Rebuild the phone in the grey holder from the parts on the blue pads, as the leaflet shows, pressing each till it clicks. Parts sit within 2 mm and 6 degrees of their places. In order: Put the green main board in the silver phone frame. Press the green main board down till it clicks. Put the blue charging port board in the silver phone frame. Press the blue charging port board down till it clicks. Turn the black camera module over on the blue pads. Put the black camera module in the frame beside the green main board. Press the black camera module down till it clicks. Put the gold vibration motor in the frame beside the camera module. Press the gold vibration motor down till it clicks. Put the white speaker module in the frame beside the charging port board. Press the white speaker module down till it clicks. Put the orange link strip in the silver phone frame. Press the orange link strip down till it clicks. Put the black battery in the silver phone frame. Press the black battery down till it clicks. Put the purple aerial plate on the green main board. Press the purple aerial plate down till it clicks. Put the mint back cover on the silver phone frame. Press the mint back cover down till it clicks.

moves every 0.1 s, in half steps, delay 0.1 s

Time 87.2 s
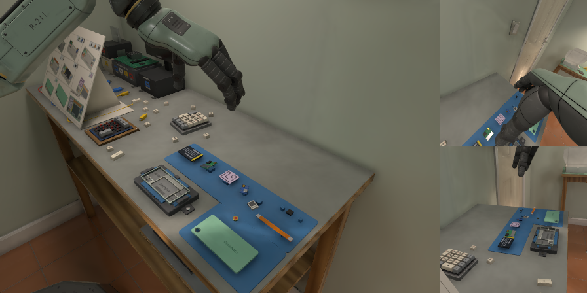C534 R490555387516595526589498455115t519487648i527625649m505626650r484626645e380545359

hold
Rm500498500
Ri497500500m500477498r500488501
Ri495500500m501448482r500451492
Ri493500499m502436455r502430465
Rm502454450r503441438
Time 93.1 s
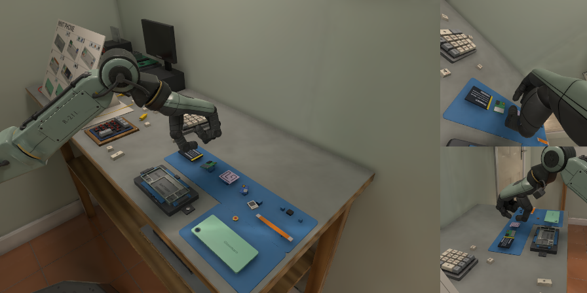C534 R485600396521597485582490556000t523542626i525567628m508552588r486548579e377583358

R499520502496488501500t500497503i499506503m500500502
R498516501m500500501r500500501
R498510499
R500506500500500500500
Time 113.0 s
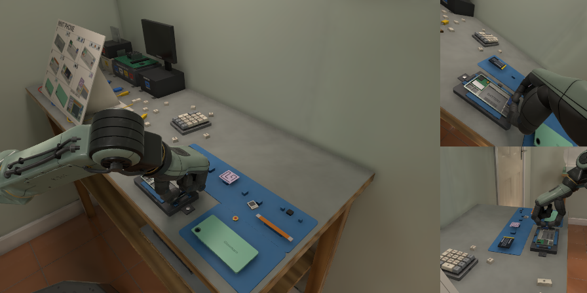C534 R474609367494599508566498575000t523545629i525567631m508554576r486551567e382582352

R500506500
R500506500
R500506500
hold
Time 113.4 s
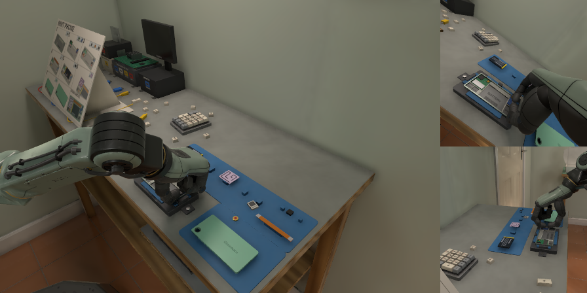C534 R475611367494599508566498575000t523545629i525567631m508554576r486551567e382582352

Rt500505498i501496498
Rt500502499i500499499
R500502500t500499500i500501500
hold
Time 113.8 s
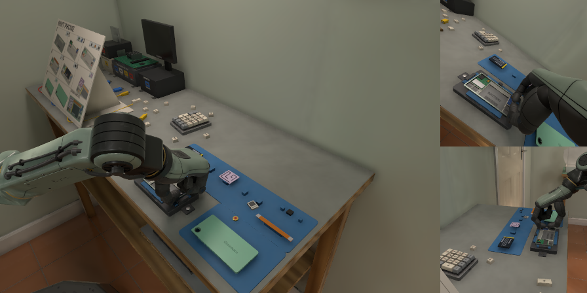C534 R475611367494599508566498575000t523545629i524568631m508554576r486551567e382582352

Rt500498500i500501500
Rt500498500i500502500
Rt500495501i499503500
Rt500494501i499503500
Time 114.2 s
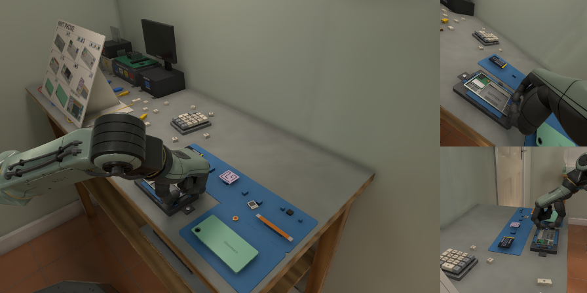C534 R475611367494599508566498575000t523543628i524570631m508554576r486551567e382582352

hold
Rt500496501i500501500
Rt500497501
R498496499t500497501
R501490502t500496501i500502500m500500501r500500501
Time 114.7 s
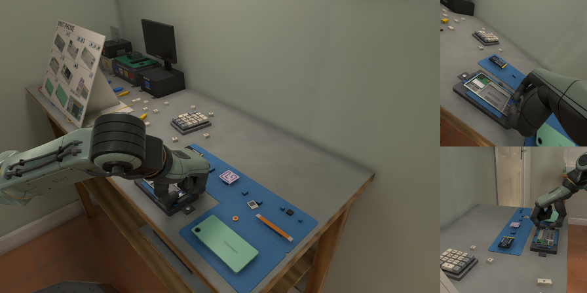C534 R474611367494599508566498575005t523539628i524572631m508554576r486551567e382582352

R513488514498500499500t499495500i499505500m500499506r500498506
R526488526496500499500t500494500i499508500m500500507
R526492526496500499500t500494500i499509500m500500507r500499506
R519496520496500499500t500496500m500500507r500499507
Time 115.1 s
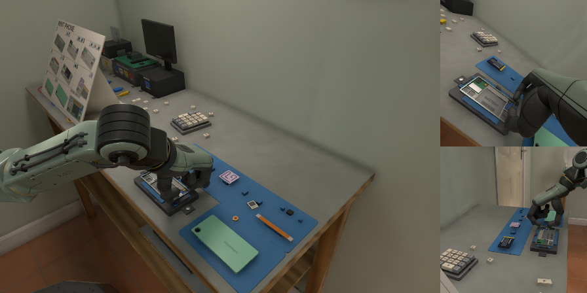C534 R477609369494600506566499575012t522534629i523577631m508553581r486549572e385582353

R511496512m500499506
hold
R502500501501500498500r500500502
hold
